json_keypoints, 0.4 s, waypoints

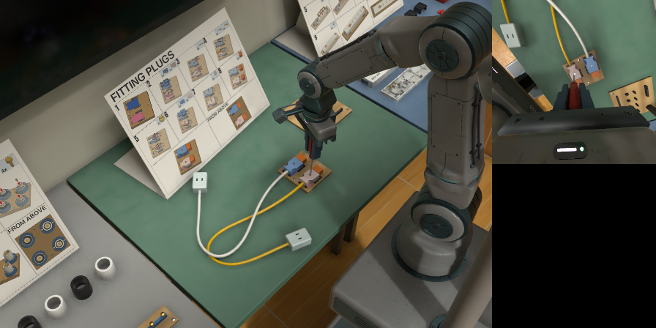R 394 -10 880, 0 0 -100, 91 -41 0, 20. Base. Camera -127 784 1932, 44 -48 -76, -75 -66 -2
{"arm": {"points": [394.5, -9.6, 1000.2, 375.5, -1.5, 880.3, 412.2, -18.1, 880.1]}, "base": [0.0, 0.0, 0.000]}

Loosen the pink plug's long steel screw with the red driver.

{"arm": {"points": [395.4, -10.2, 1000.9, 391.9, 7.2, 881.0, 397.7, -27.4, 880.9]}}
